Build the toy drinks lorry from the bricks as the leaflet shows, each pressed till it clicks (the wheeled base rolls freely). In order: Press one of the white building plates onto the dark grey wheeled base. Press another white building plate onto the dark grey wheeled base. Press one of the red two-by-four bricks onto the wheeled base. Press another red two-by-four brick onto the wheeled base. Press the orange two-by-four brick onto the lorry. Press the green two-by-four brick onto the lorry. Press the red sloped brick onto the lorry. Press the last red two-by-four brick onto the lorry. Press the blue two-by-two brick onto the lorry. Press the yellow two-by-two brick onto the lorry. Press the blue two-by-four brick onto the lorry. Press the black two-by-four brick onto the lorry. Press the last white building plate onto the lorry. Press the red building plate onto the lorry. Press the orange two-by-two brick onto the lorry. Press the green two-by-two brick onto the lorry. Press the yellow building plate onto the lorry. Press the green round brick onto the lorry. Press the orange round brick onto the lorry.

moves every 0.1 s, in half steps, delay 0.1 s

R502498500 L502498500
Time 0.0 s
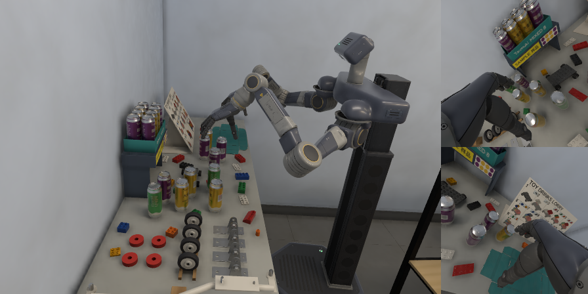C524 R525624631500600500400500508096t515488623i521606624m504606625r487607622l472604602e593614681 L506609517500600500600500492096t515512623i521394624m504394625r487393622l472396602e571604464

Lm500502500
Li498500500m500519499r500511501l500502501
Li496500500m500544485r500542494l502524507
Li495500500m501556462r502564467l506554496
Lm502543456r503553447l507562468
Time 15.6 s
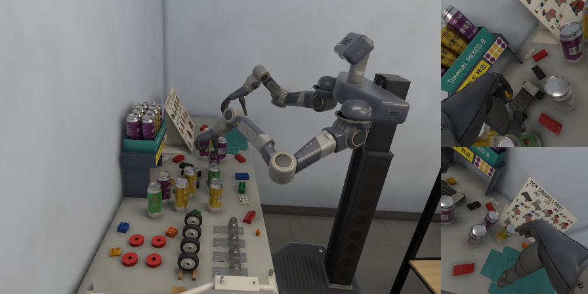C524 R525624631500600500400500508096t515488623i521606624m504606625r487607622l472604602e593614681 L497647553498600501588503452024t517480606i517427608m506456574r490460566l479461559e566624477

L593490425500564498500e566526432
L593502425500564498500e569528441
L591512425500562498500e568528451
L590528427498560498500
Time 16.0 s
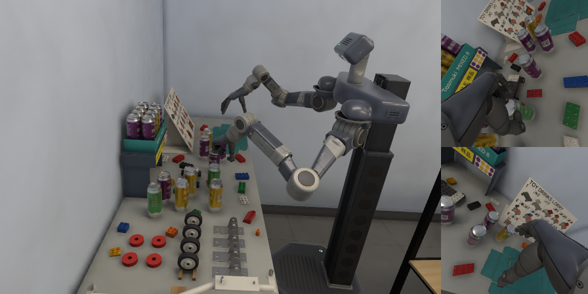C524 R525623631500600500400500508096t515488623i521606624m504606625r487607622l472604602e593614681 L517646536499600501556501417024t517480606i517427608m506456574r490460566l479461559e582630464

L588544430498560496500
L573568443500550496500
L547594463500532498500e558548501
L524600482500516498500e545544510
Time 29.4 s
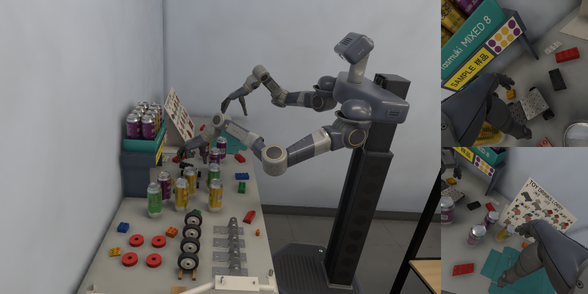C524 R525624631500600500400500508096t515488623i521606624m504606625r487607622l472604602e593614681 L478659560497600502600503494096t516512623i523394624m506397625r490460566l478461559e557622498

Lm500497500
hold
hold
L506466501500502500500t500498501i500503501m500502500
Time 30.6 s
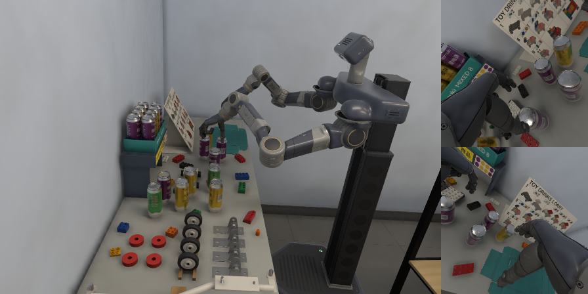C524 R525624631500600500400500508096t515488623i521606624m504606625r487607622l472604602e593614681 L504639586499600502586502450077t515499625i524406626m506407625r490460566l478461559e554616503

L590504586498546498500t500495500i500503500m500504500r500500499l501500499e496504539
L591514588500546498500t500501500i500499500m500501500r501500500l501500501e498510544
L588524586500544498500t500496500i500503500m500503500r500500499l501500500e500514546
L586538580500542500500t500502500i500500499m500498500r500500501l500500501e504522546
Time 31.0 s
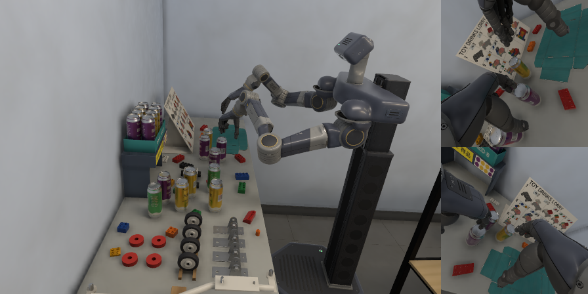C524 R525624631500600500400500508096t515488623i521606624m504606625r487607622l472604602e593614681 L524642606500600500564500423074t515498625i524408626m506409625r490460565l479461559e553617512

L577556573500540500500e508528541
L557582553500528500500i500499500
L535602529500516500500t500501499
L515594511502508500500
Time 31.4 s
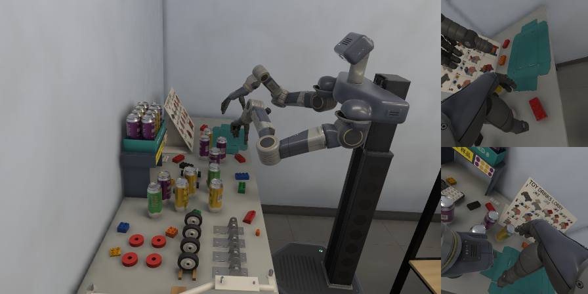C524 R525624632500600500400500508096t515488623i521606624m504606625r487607622l472604602e593614681 L536660618500600499545499411076t515498625i524408625m506408625r490460566l479461560e556626519

L504572502
L502538498
L502512496
hold
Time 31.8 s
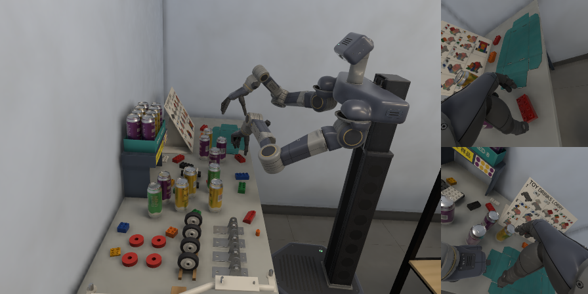C524 R525624631500600500400500508096t515488623i521606624m504606625r487607622l472604602e593614681 L537670618500600500544500410076t515499624i524408626m506408625r490460566l479461560e559631518

hold
L500520498e502504500
L500544498e506512499
L500546498
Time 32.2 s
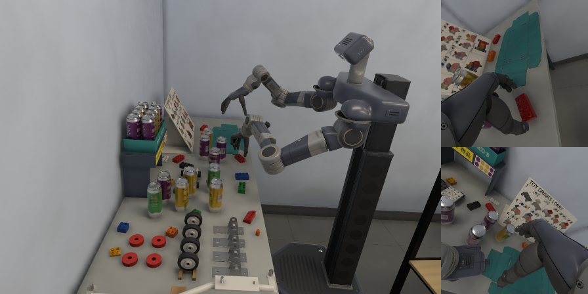C524 R525624631500600500400500508096t515488623i521606624m504606625r487607622l472604602e593614681 L537675618500600500544500410076t515499624i524408626m506408625r490460566l479461560e559633518

L502536498
L502524498
L502512498
L502504498
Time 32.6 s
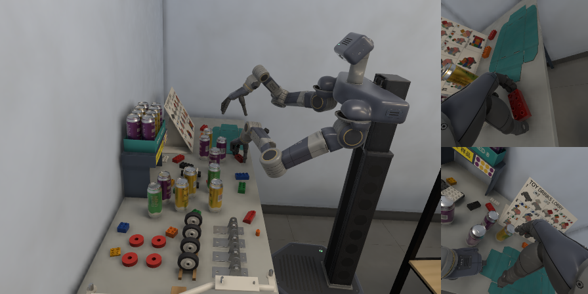C524 R525624631500600500400500508096t515488623i521606624m504606625r487607622l472604602e593614681 L536681618500600500544500410076t515499624i524408626m506408625r490460566l479461560e561635517

hold
L502498498
hold
Lt500494500i500504500m500504500
Lt500493500m500505500
Li500504500m500505500
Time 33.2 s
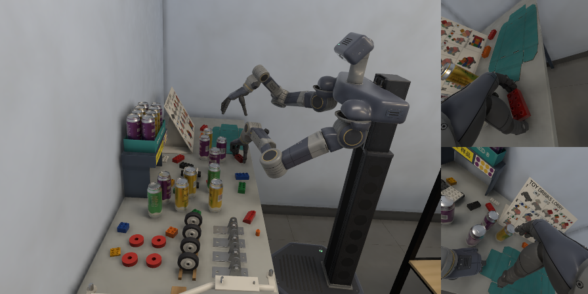C524 R525624631500600500400500508096t515488623i521606624m504606625r487607622l472604602e593614681 L536681618500600500544500410069t515495624i524411626m506411625r490460566l479461560e561636517

Lt500494500i500504500m500505500
Lt500495500i500504500m500505500
Lt500495500i500504500m500505500
Lt500500501i500499500m501500500
Lt501485499i500506500m500506499r500500499l500500499
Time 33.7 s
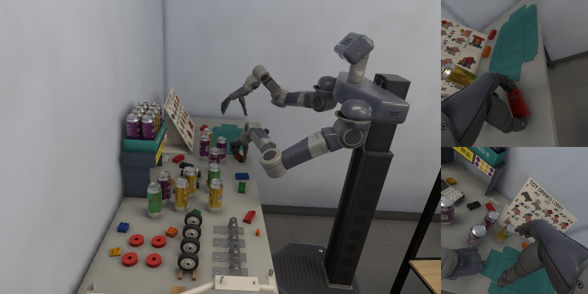C524 R525624631500600500400500508096t515488623i521606624m504606625r487607622l472604602e593614681 L536681618500600500544500410061t515491624i524415626m506415626r490460566l479461560e561636517

Lt502470495i499513499m500513497r500500497l500500497
Lt503459490i498520498m499520496l501500497
Lt502462490m499520495r500500497
Lt502461490i499522497m499522495r500500497l501499498
Ll500500498
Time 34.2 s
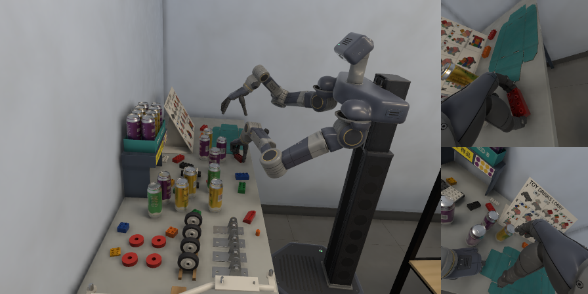C524 R525624631500600500400500508096t515488623i521606624m504606625r487607622l472604602e593614681 L536681618500600500544500410058t515487624i523415625m506415625r490460563l479460557e561636517

Lr500500497l500500498
Lt503461489m500521495r500500497l500500498
L502494498
L502468498r500499497l500499498
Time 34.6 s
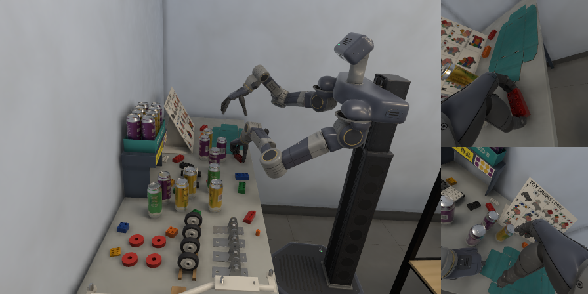C524 R525624631500600500400500508096t515488623i521606624m504606625r487607622l472604602e593614681 L536681618500600500544500410057t515488625i524416625m506416625r490460559l479460554e561635517

L502436498
L502406498e476454506
L500388496500498500500i498521497r500499499l500499498e472442507
L489384485500494500500e476442502
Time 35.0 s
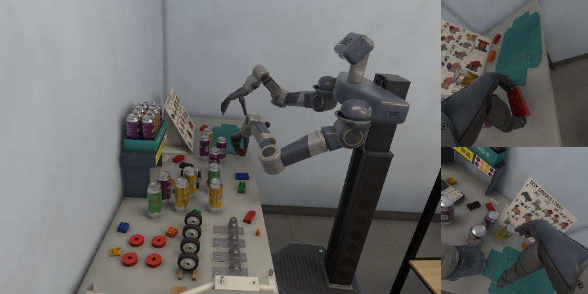C524 R525624631500600500400500508096t515488623i521606624m504606625r487607622l472604602e593614681 L536665618500600500545500410057t515488624i524416625m507416625r490459557l478459552e557627518

L477392470500488498500e481448494
L455412446500476498500r499499499e486458475
L437434428500468500500e490470463
L428452416500462500500e496480456
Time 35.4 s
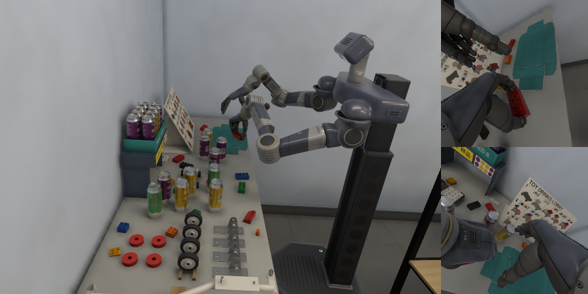C524 R525624631500600500400500508096t515488623i521606624m504606625r487607622l472604602e593614681 L528644610500600500556500417057t515488624i524416625m506416625r490458556l478458551e553617513

L426466413500460500500e498480456
L423474411500460500500
L421482411498460500500
L421488411498458500500
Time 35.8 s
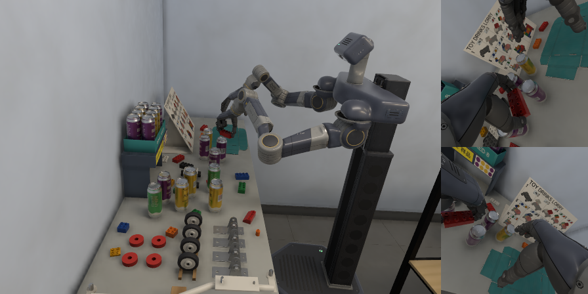C524 R525624631500600500400500508096t515488623i521606624m504606625r487607622l472604602e593614681 L511637591501600501578500438057t515488624i524416625m506416625r490458556l478458551e553614503

L421492411500458502500
L421498409500458502500e503488472
L421502409500458500500e504488476
L423510411500460500500e502492484
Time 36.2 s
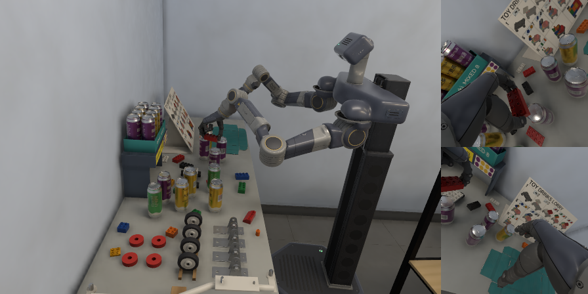C524 R525623631500600500400500508096t515488623i521606624m504606625r487607622l472604602e593614681 L493636571500600500594500466057t515488624i524416625m506416625r490458556l478458551e554612497

L426520415498460500500e501498494
L437542426498466502500e504512496
L453568444500474502500e506526497
L475596468500486502500e510542499
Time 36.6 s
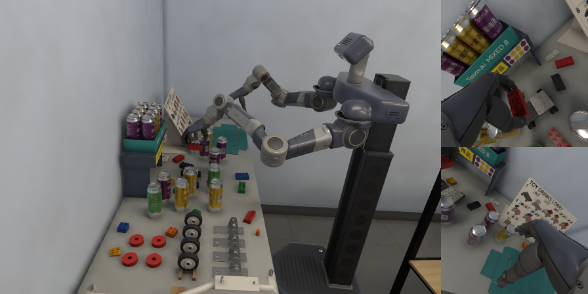C524 R525624631500600500400500508096t515488623i521606624m504606625r487607622l472604602e593614681 L478643554500600500600500493057t515488624i524416625m506416625r490458556l478458551e555614495

L493608491e514552503
L502596500e514548505
L504572500e510532503
L504538500e504516504
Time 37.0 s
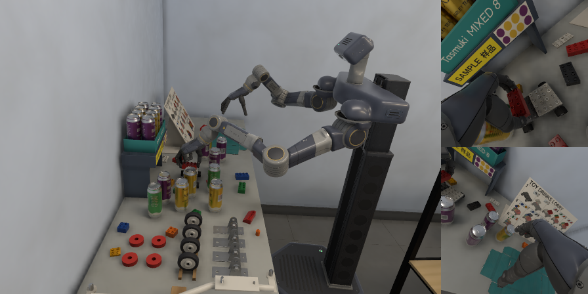C524 R525624631500600500400500508096t515488623i521606624m504606625r487607622l472604602e593614681 L476665552500600500600500497057t515488624i524416625m506416625r490458556l478458551e558624495

hold
hold
hold
hold
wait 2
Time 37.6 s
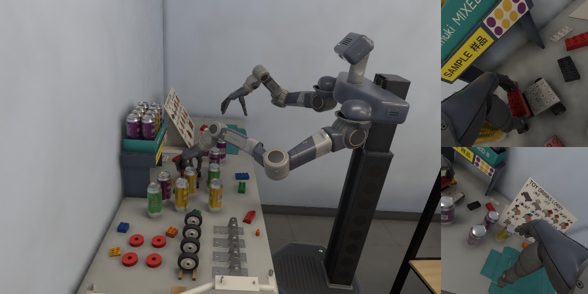C524 R525624631500600500400500508096t515488623i521606624m504606625r487607622l472604602e593614681 L476668552500600500600500497057t515488624i524416625m506416625r490458556l478458551e559625495

L502498500t504461489r500499500
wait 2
L504512500
L504522500500498500500
L502518500
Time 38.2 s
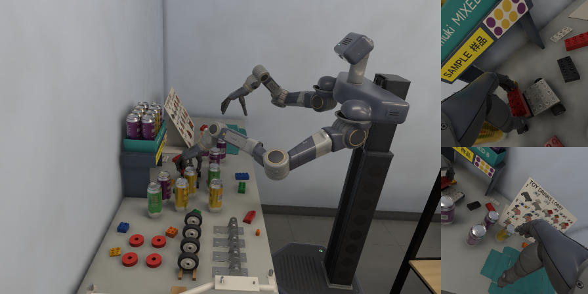C524 R525624631500600500400500508096t515488623i521606624m504606625r487607622l472604602e593614681 L476669552500600500600500497057t516488624i524416625m506416625r490457556l478458551e559626495

hold
hold
hold
L504498498500502500500
L502500496500504500500
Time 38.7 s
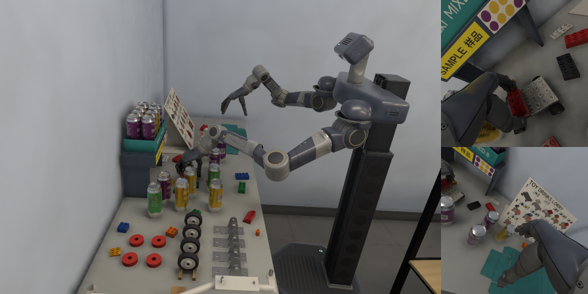C524 R525624631500600500400500508096t515488623i521606624m504606625r487607622l472604602e593614681 L476671552500600500600500497057t516488624i524416625m506416625r490457556l478458551e559626496

hold
hold
L504500500
L504502500
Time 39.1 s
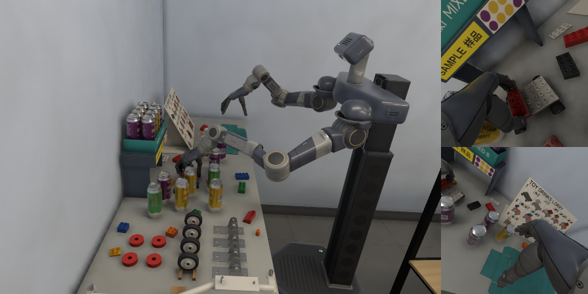C524 R525624631500600500400500508096t515488623i521606624m504606625r487607622l472604602e593614681 L476671552500600500600500496057t516488624i524416625m506416625r490457556l478458551e559626495

L502504498
L502504498
hold
hold
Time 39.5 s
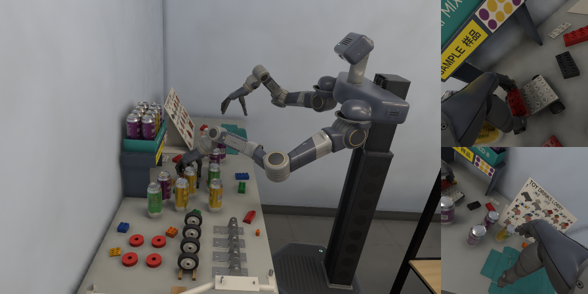C524 R525624631500600500400500508096t515488623i521606624m504606625r487607622l472604602e593614681 L476672552500600500600500496057t516488624i524416625m506416625r490457556l478458551e559627495

L502500498
hold
L502500500
L502502500
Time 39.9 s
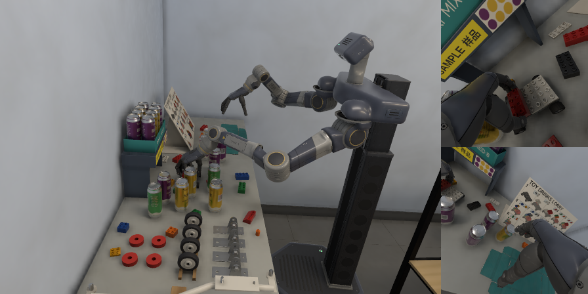C524 R525624631500600500400500508096t515488623i521606624m504606625r487607622l472604602e593614681 L476672552500600500600500496057t516488624i524416625m506416625r490457556l478458551e559627495

L504504498
L504508498
L504512496498500498500
L506516495
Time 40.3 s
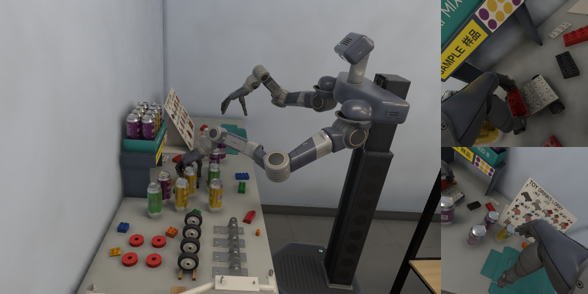C524 R525623631500600500400500508096t515488623i521606624m504606625r487607622l472604602e593614681 L476672552500600500600500496057t516488624i524416625m506416625r490457556l478458551e559627496

L508520495
L508524495
R500500498 L507530493498500496500
L507532493
